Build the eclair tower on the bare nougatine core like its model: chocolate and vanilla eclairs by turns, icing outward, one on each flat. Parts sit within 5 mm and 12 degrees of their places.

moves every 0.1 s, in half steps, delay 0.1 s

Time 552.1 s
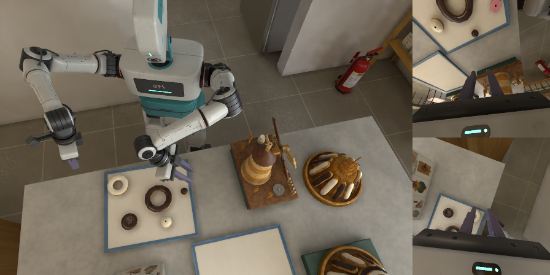C564 R390727330476597489457500590032e363673399 L497746328551586496508500600032e526679370

L498500499 B500500549
B500500542
B500500535
B500500528
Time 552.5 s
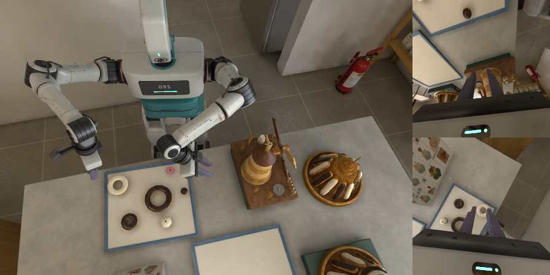C564 R406727322478597486446500584032e371673386 L512746334551586503495500600032e536680379

L497500501 B500500521
R497500501 B500500513
hold
R497500501 L498500499
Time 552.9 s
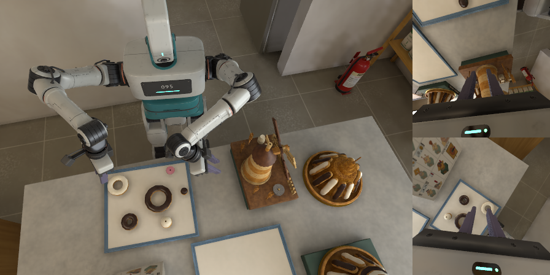C564 R412727320479597485442500582032e373673382 L517746336551586505490500600032e538680383

hold
hold
hold
L510476503500504500500e501476519
